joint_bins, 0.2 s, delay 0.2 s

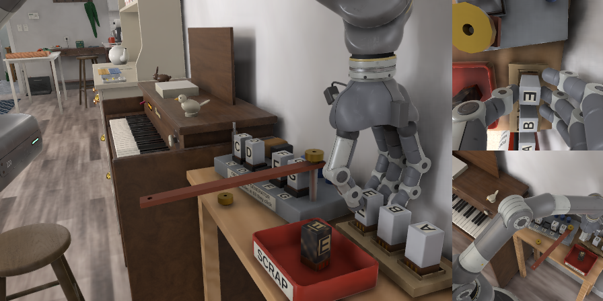R joints 7 45 -10 77 -8 65 -47, 712 -151 878, 6 1 -100, 98 16 6, 24, tips 0 -22 177, 30 29 178, 0 26 181, -30 30 178. Torso joints 692. Camera 436 -642 1130, 12 94 -32, 99 -14 -4

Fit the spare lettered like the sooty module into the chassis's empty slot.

128 124 127 127 126 134 127 14 128 127 127 128 128 128 128 128 128 128 128 128 128
